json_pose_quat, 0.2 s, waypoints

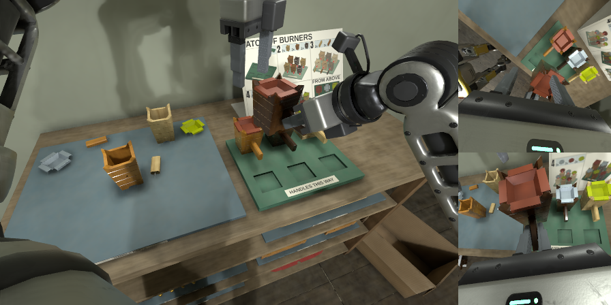R 473 74 1088, 37 60 -71, 84 -55 -2, 13. L 474 170 1167, 0 -3 -100, 97 -24 0, 66. Base. Head 26 45. Camera 113 36 1338, 63 32 -71, 45 -90 0
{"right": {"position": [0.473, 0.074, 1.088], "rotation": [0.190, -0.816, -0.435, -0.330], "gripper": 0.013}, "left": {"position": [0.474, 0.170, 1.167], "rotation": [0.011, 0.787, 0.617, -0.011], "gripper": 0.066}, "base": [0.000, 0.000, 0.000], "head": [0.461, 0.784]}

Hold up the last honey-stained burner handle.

{"right": {"position": [0.488, 0.051, 1.073], "rotation": [0.186, -0.820, -0.427, -0.333], "gripper": 0.000}, "left": {"position": [0.445, 0.221, 1.156], "rotation": [0.015, 0.634, 0.773, -0.009], "gripper": 0.045}}
